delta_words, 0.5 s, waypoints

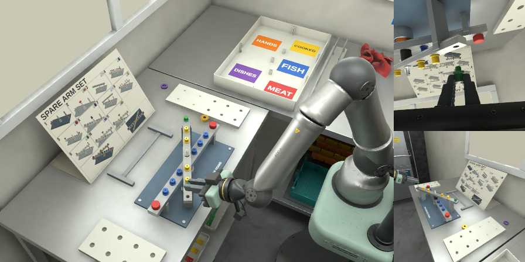R -15 924 645, -79 44 42, -51 -10 -85, 13. Camera 1089, 0 73 68, 100 0 0

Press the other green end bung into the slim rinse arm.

R left 1 down 21 near 5 tipaway 5 ccw 2 tipright 2 close 13
